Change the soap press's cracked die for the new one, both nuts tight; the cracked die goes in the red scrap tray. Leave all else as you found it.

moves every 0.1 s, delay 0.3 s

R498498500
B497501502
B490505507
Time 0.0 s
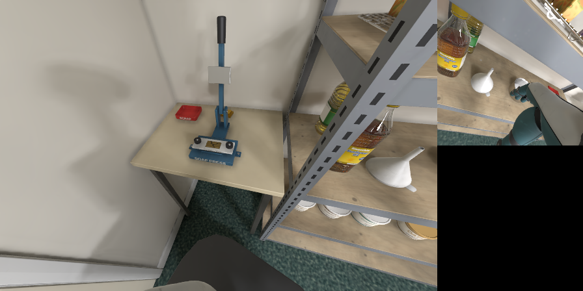C548 R629569266500600500553500585096t515488623i521606624m504606625r487607622l472604602e613586200 E532542

B480509515
B470514523
B461517529
B452521535
B445524540
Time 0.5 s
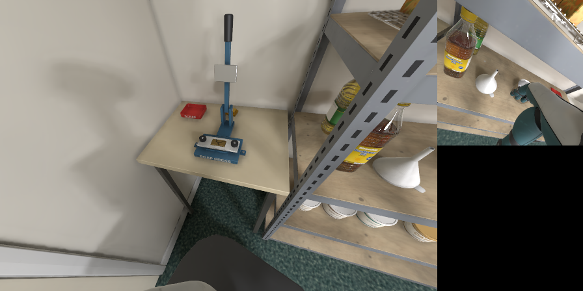C548 R628569266499600500553500585096t515488623i521606624m504606625r487607622l472604602e613586198 E532542

B441526544
B438527546
B436527548
B436527548
B437526546
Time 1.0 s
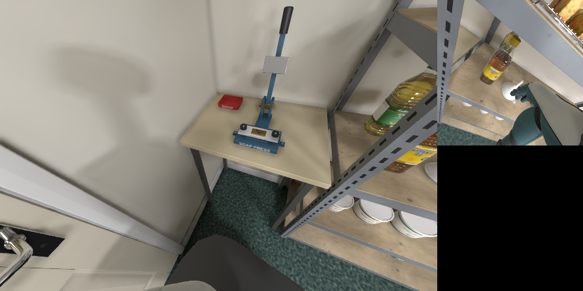C548 R629568266500600500553500585096t515488623i521606624m504606625r487607622l472604602e616585198 E532542

B440525544
B447523540
B453521536
B461518529
B469514523
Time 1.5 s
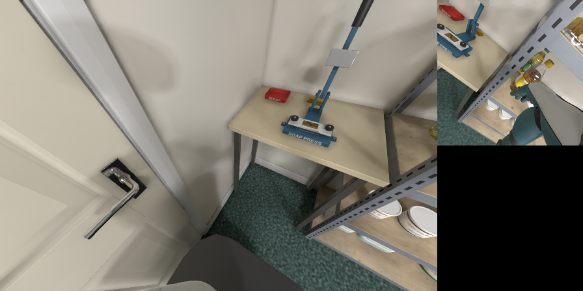C548 R629568266500600500553500585096t515488623i521606624m504606625r487607622l472604602e616586199 E532542

B479510516
B490505508
B500500506
B508497516
B514494531
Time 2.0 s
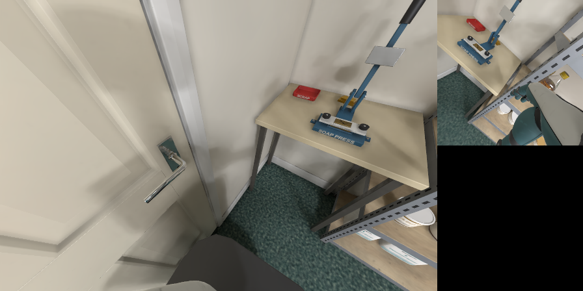C548 R630568266500600501553499585096t515488623i521606624m504606625r487607622l472604602e615586200 E532542

B520493547
B524491559
B528490567
R499498502 B531489573
B532490575
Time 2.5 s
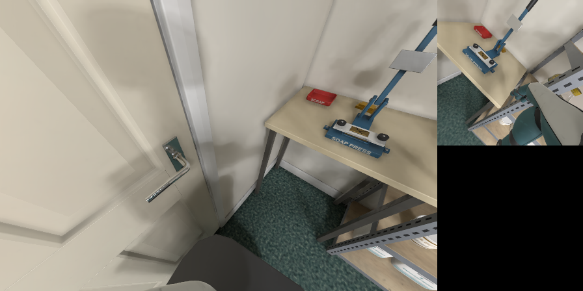C548 R629569266500600501553500585096t515488623i521606624m504606625r487607622l472604602e611586197 E532542

B532490575
B529490570
B526491563
B521493551
B515495536
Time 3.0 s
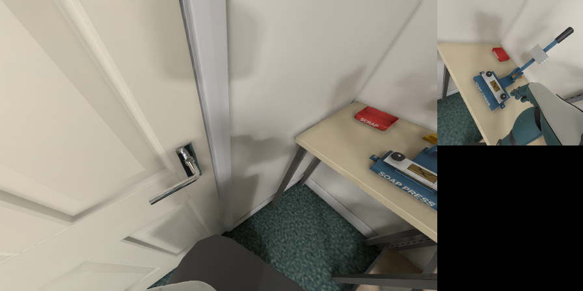C548 R629569266500600500553500585096t515488623i521606624m504606625r487607622l472604602e610586196 E532542

B509496522
hold
hold
hold
hold
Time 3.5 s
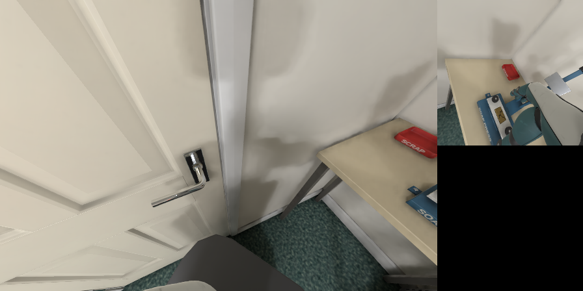C548 R628568266500600500553500585096t515488623i521606624m504606625r487607622l472604602e612586198 E532542

hold
hold
hold
hold
hold
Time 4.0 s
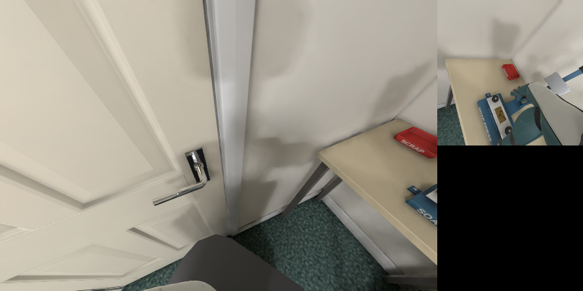C548 R629569266500600500553500585096t515488623i521606624m504606625r487607622l472604602e613586200 E532542

R498495500
R498489500e499492497
R498482499501500500500e497484495
R497472497502500499500e497477494
R496465495502500499500e499475498
R496461496502500498500e499471498
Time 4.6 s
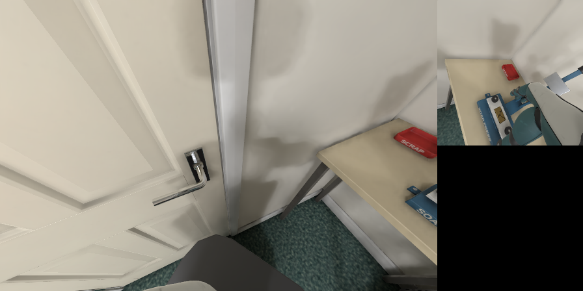C548 R629568266500600500553500585096t515488623i521606624m504606625r487607622l472604602e613586201 E532542

R496462496502500498500e498470496
R495464496502500498500e498470493
R495465496502500499500e498470492
R496465496502500499500e499470493
R496466497e499471493
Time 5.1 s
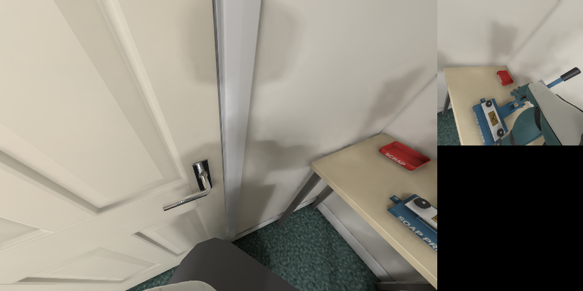C546 R631564269502600504553495584096t515488623i521606624m504606625r487607622l472604602e615586205 E532542

R496465497501500499500e499471493
R496467498501500499500e499472493
R496467497501500499500e499472493
R496468498501500499500e499472493
R496466498501500499500e499471493
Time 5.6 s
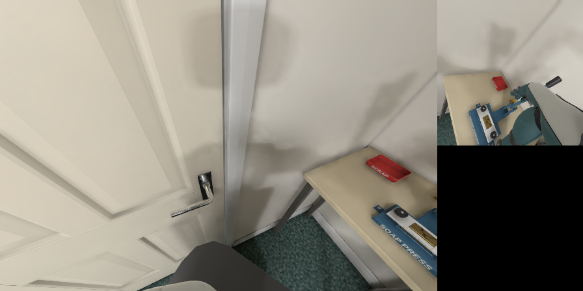C544 R633561271503600508553492584096t515488623i521606624m504606625r487607622l472604602e617585209 E532542

R497469498501500499500e499473493
R497475499e499476490
R498484500e499482488
Re500491490
hold
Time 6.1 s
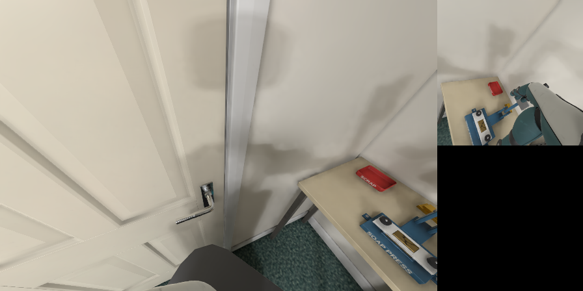C543 R634559273505599510553489584096t515488623i521606624m504606625r487607622l472604602e618584211 E532542

hold
hold
hold
hold
R498497500 E492500
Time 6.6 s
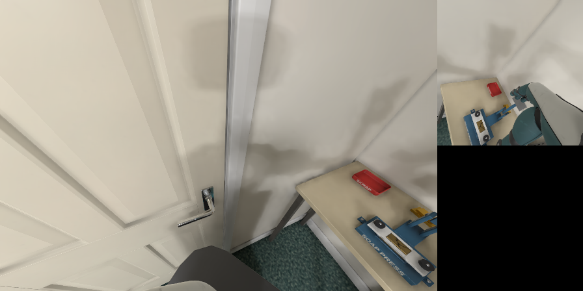C542 R634560273505599510553489584096t515488623i521606624m504606625r487607622l472604602e618585210 E532542

E471499
E441497
E408495
E379494
E356493
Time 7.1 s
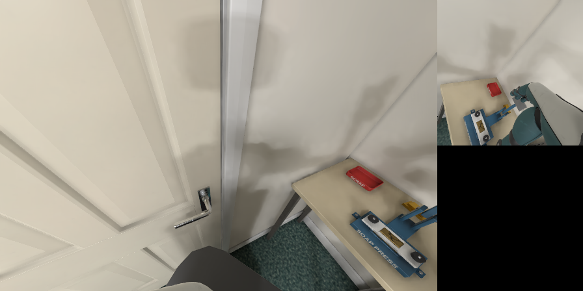C542 R631560281505599510548489587096t515488623i521606624m504606625r487607622l472604602e619585217 E529541

E345493
E342493
E352493
E372494
E401495
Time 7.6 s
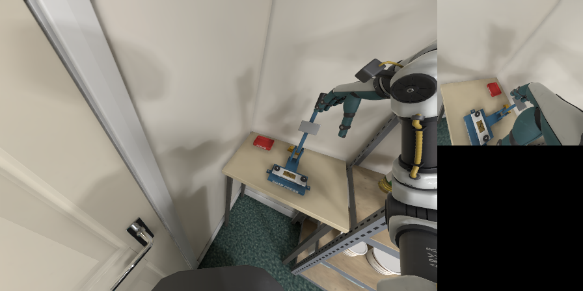C541 R572561351497599511484489598096t515488623i521606624m504606625r487607622l472604602e601585293 E491540

E436497
hold
hold
hold
hold
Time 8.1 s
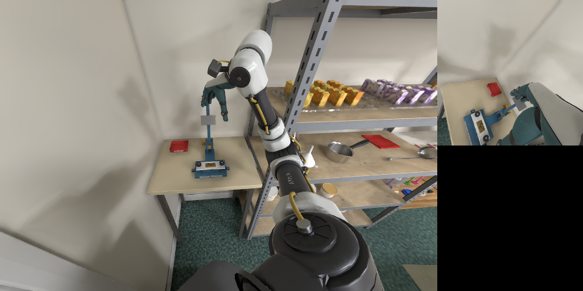C539 R494561371492599508433489574096t515488623i521606624m504606625r487607622l472604602e550586338 E458538

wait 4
Ri501500500r500487501l500497502
Ri502500500m501500500r500460494l502476507
Ri502500500m502500500r502440468l506444494
Rm502500500r503451451l507441464
Rr502478455l504465454
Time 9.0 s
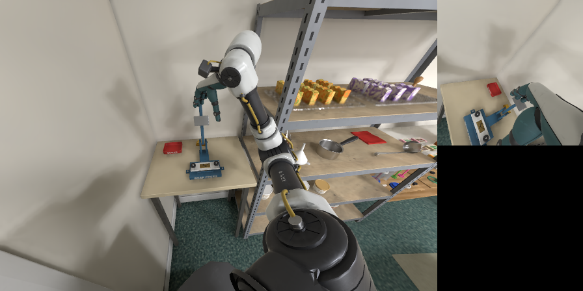C539 R490561370492599507431489572096t515488623i521606624m504606625r488603622l472604603e547586339 E456538

Rr501496477l501493469
Rl500501487
Rt500501500m500499500r500500498l500501496
R500498499l501500498
R502499500t500502501i500497501m500498500r500501499l501500499
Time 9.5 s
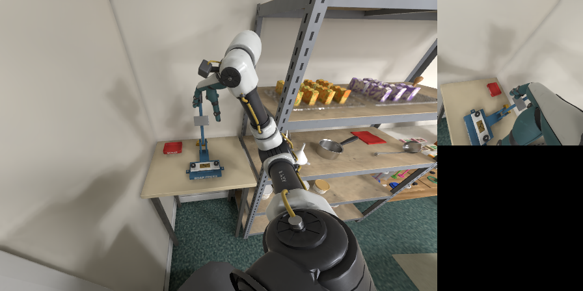C539 R490561370492599507431489572096t515488623i523606624m506606625r490540569l478538565e547586339 E456538

R504502502t500502501m500497500
R506506504t500504501i500496501l500500499
R504513507t500504501m500499500
R501521509t500515503i500494502m500495501r500500498l500500498
R494531511t500504500i501495500m500495500r500500499l500501500
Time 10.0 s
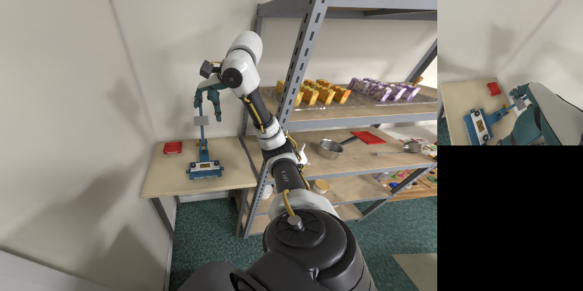C539 R491562371492599508431489572096t515490624i523603625m506604625r490540566l479539560e551585339 E456538

R489539513i500497499r500500501l500500501
R484546515m500496500r500500501l500500501
R481550516501501500500t500501499i500498500m500495500
R480551516501505500500i500495500m500495500
R480550514500510500500t500504500i500495500m500495500
